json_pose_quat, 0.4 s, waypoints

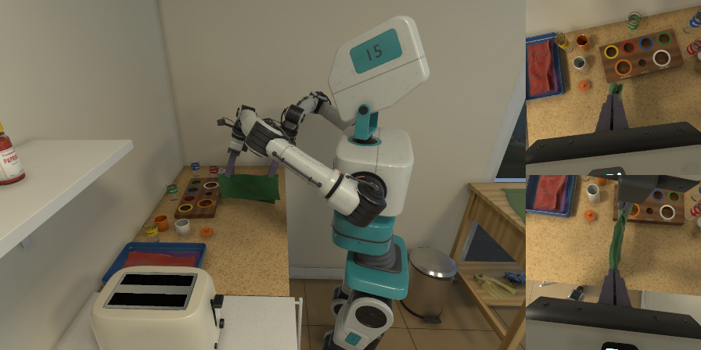R 405 -66 203, 33 9 -94, 27 -96 0, 2. L 575 -19 203, 33 10 -94, 28 -96 0, 2. Base. Camera 53 916 729, 33 -83 -45, -93 -36 -3
{"right": {"position": [0.405, -0.066, 0.203], "rotation": [0.024, -0.975, -0.136, -0.172], "gripper": 0.002}, "left": {"position": [0.575, -0.019, 0.203], "rotation": [0.025, -0.975, -0.137, -0.171], "gripper": 0.002}, "base": [0.000, 0.000, 0.000]}

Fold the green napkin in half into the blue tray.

{"right": {"rotation": [0.026, -0.975, -0.137, -0.172], "gripper": 0.000}, "left": {"rotation": [0.024, -0.975, -0.136, -0.172], "gripper": 0.000}}
